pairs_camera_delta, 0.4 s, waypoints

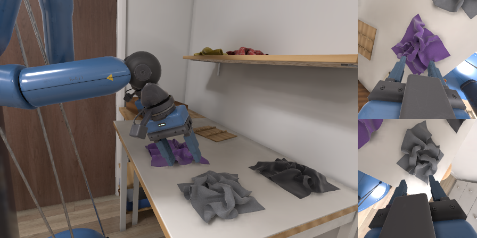R 11 92 501, 38 85 36, 89 -22 -41, 60. L -61 24 748, 37 85 37, -56 52 -65, 60. Base. Camera 336, 8 -96 -25

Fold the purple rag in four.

R: position x=-5 y=-2 z=+16 rotation rx=+1.4 ry=+3.1 rz=+4.4 grip=-16 | L: position x=-5 y=+1 z=+8 rotation rx=-3.2 ry=-6.7 rz=-0.2 grip=-16 | base forward=+0 left=-1 turn_left=+0.0
